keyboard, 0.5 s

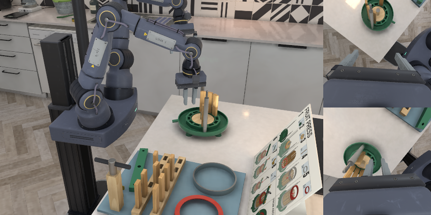R 104 607 1133, -1 100 6, -98 0 -20, 22. L 99 514 1475, 10 91 -39, -97 -1 -26, 110. Base. Camera 789, -1 49 87, 100 1 0

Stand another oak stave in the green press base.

R> a37 r1 s107 i3 e13
